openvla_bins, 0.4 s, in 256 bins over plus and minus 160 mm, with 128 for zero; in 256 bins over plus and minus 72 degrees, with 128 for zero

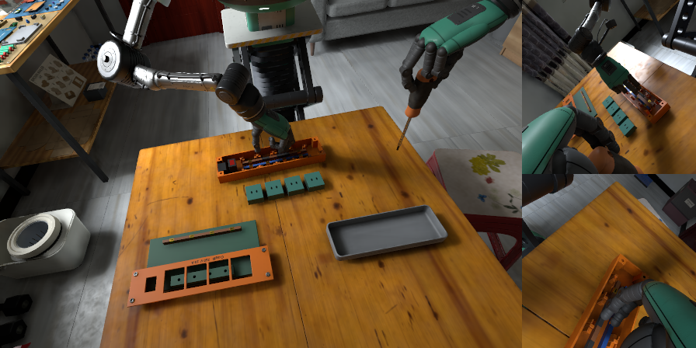R 23 -70 713, -11 66 75, 98 -6 19, 46, tips 15 16 125, 24 77 126, 7 77 125, -10 40 66, -21 39 59. L 306 -174 507, 7 67 74, 100 -5 -5, 24, tips 14 -27 124, 23 -65 125, 6 -67 126, -10 -43 56, -21 -38 54. Base. Camera 1237, -10 -64 -77

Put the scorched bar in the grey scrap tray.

127 129 130 128 127 127 123 128 128 128 128 128 128 128 128 128 128 128 128 128 128 128 128 128 128 128 128 128 25 128 128 128 128 128 128 128 128 128 128 128 128 128 128 128 128 128 128
